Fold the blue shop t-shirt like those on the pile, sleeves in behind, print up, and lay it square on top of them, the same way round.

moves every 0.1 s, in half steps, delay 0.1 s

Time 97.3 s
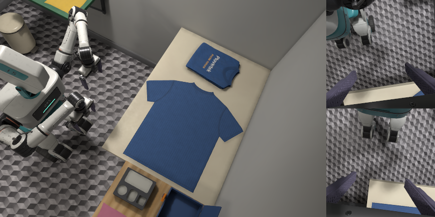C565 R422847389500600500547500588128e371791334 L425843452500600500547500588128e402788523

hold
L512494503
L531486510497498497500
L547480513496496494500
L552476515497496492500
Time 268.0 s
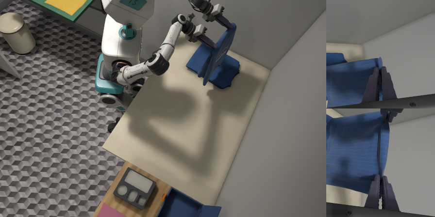C565 R602791488586547482541414470007e517755431 L628791527586547482541414470007e522767596

R552500502492498490500 L551500504494498489500
R552500502494498489500 L551502504493500490500
R552502502493498490500 L550500501492500490500
R548502500493498490500e513510519 L547500502493498490500
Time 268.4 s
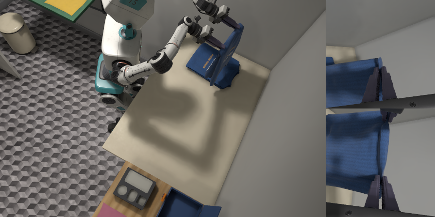C565 R613791489590540481535410475007e521758434 L639791528590540480535410475007e527771594

R547502499493500490500 L546500501493498490500
R546500501495498491500 L544500500493500490500
R547502499495498491500 L544502500493500490500e517514482
R547504498493498490500 L547504498495498491500
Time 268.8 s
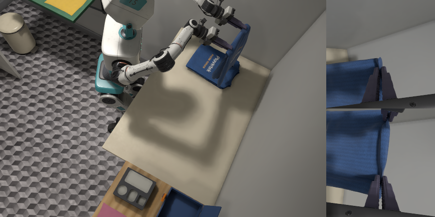C565 R624792489592533480529407479007e525761438 L649792528592533479529407479007e531775591

R547504498493500490500 L547504498495498491500
R547504498494500493500 L547506498493500492500
R549504498494498493500 L548504500493500490500
R550506497495498491500 L547504498495498491500
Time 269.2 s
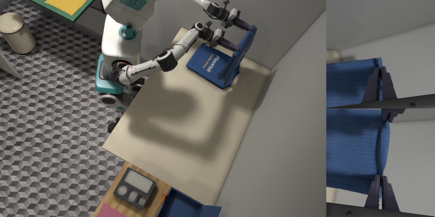C565 R634793488594527479524404483007e529766442 L660793528594527479524404484007e536781585

R548508496495498491500 L546506495495498491500
R544506496495498491500 L546506497495500491500
R541506497494500493500 L542506500494500493500
R537506497496500494500 L537504497494500493500
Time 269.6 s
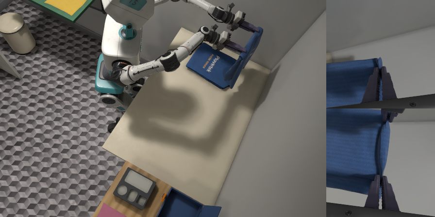C565 R645794488596521479518403487007e533771446 L670795527595521479518403487007e540787578

R534504498496498494500 L534504498496498494500
R528504497 L529504498498498495500
R523506497497500497500 L523504497497500497500
R519504498497500497500 L519504498497500497500
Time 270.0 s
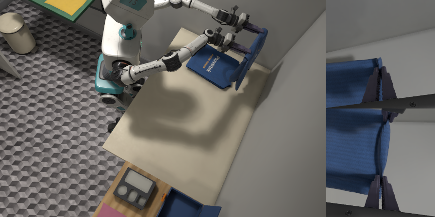C565 R652796487596517479515402489007e535776448 L676796526596517479515402489007e543792570

R516504499497500497500 L516502499
R512502499 L514502498499500497500
R510502498499500497500 L513502500
R507502499 L509504500499500497500
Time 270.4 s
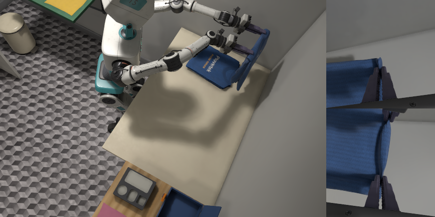C565 R655797487596515478513401491007e536778450 L680797526596515478513401490007e544795565

R507504499 L505502498
L504500500498500499500
hold
L500500500
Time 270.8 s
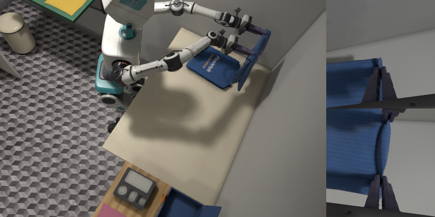C565 R656797487597515478513401491007e536779450 L681797526597514478513401491007e545797563

hold
hold
hold
hold
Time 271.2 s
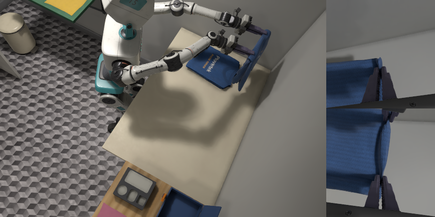C565 R656797487597515478513401491007e536779450 L681797526597514478513401491007e545797563

L500498500
hold
hold
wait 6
R498510499 L498510499
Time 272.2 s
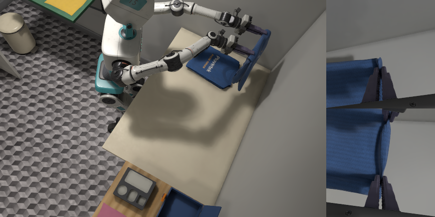C565 R656797487597515478513401491007e536779450 L681797526597514478513401491007e545797563

R497522497502500501500 L497520497502500501500
R495526496 L496524498
R495524496501500503500 L495526497501500503500
R495526497e501498498 L494526499e499494511
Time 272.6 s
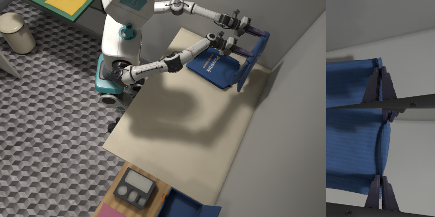C565 R655802486596516479514401490007e537780449 L680802525596516478514401490007e545797566

R496526500 L496526500
R495526502502500501500 L496524500502500501500
R495526502503500503500 L496526500501500503500
R495524502 L495524502501500503500
